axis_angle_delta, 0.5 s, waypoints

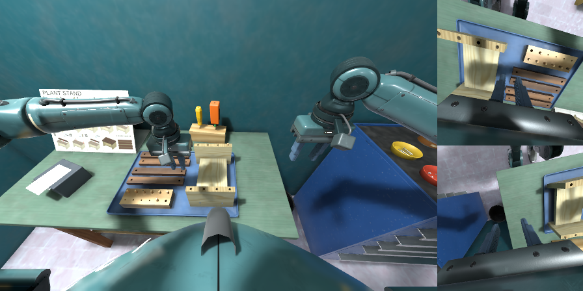R 377 -237 249, 1 0 -100, -1 100 0, 46. L 399 131 177, 1 -2 -100, 3 100 -1, 20. Base. Head 0 45. Camera 110 0 558, 71 0 -71, 0 -100 0

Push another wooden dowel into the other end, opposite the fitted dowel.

right position: 0.0 0.0 0.0; rotation: -0.99 -0.10 -0.10 0.1
left position: -2.6 5.6 -8.4; rotation: 0.95 0.31 -0.02 0.6
base: 0.0 0.0 0.0
